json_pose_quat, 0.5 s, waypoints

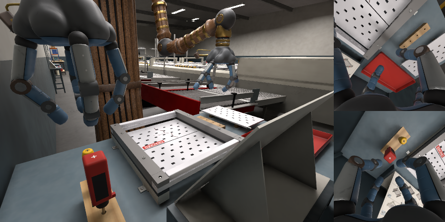R 761 -309 329, 0 0 -100, 0 100 0, 58, tips 0 -39 179, 39 0 179, 0 39 179, -39 0 179. L 588 281 278, 0 0 -100, -100 0 0, 54, tips 0 37 179, 146 0 157, 0 -37 179, -146 0 158. Base. Camera 1063 -339 420, -78 53 -33, 56 83 0
{"right": {"position": [0.761, -0.309, 0.329], "rotation": [0.002, -0.002, 1.000, -0.001], "gripper": 0.058, "thumb": [0.000, -0.039, 0.179], "index": [0.039, 0.000, 0.179], "middle": [0.000, 0.039, 0.179], "ring": [-0.039, 0.000, 0.179]}, "left": {"position": [0.588, 0.281, 0.278], "rotation": [0.001, -0.706, 0.708, 0.002], "gripper": 0.054, "thumb": [0.000, 0.037, 0.179], "index": [0.146, 0.000, 0.157], "middle": [0.000, -0.037, 0.179], "ring": [-0.146, 0.000, 0.158]}, "base": [0.000, 0.000, 0.000]}

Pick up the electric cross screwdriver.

{"right": {"position": [0.760, -0.308, 0.310], "index": [0.038, 0.000, 0.179], "middle": [0.000, 0.038, 0.179], "ring": [-0.038, 0.000, 0.179]}, "left": {"position": [0.592, 0.267, 0.272], "ring": [-0.146, 0.000, 0.157]}}
